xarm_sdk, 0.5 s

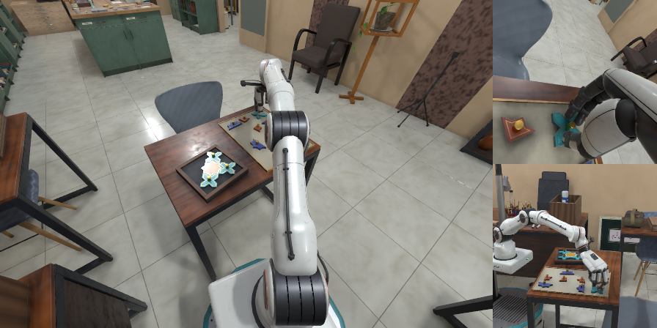R 861 -291 43, 0 0 -100, 94 -34 0, 20, tips 21 46 177, 34 87 178, 9 88 178, -14 57 94, -30 55 85. Base. Camera 17 125 612, 64 -26 -73, -37 -93 0
arm.set_servo_cartesian([861.3, -291.4, 42.7, -179.9, -0.2, 70.2])
arm.set_gripper_position(125)
arm.move_thumb(21.0, 46.1, 176.7)
arm.move_index(34.0, 87.2, 177.8)
arm.move_middle(9.0, 87.6, 178.2)
arm.move_ring(-14.0, 56.9, 93.9)
arm.move_little(-30.0, 55.3, 84.8)
base.move(0.0, 0.0, 0.0)

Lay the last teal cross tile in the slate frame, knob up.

arm.set_servo_cartesian([861.4, -291.4, 43.4, -179.9, -0.2, 70.2])
arm.set_gripper_position(43)
arm.move_thumb(21.1, 53.4, 176.8)
arm.move_index(34.0, 80.4, 177.9)
arm.move_middle(9.0, 78.8, 178.3)
arm.move_ring(-14.0, 56.9, 94.0)
arm.move_little(-29.5, 55.3, 84.7)
base.move(0.0, 0.1, 0.0)
